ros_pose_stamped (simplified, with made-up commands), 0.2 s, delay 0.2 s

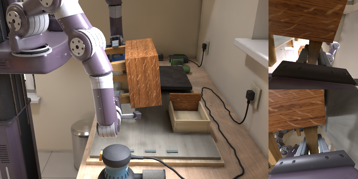R 345 -108 135, 7 100 0, 16 -1 -99, 33. L 328 121 266, 5 -100 1, -16 0 99, 33. Base. Camera 413 -1089 589, 0 92 -39, 100 1 1
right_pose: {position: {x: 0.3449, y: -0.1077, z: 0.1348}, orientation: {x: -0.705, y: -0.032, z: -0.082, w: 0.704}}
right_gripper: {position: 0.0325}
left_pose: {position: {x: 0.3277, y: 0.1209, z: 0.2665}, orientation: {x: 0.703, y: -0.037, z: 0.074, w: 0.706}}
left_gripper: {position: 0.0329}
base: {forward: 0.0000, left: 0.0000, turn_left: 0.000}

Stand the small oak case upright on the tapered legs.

right_pose: {position: {x: 0.3808, y: -0.1114, z: 0.1247}, orientation: {x: -0.693, y: -0.217, z: -0.162, w: 0.668}}
right_gripper: {position: 0.0010}
left_pose: {position: {x: 0.3153, y: 0.1148, z: 0.2363}, orientation: {x: 0.690, y: -0.220, z: 0.153, w: 0.672}}
left_gripper: {position: 0.0229}
base: {forward: -0.0001, left: -0.0002, turn_left: 0.000}
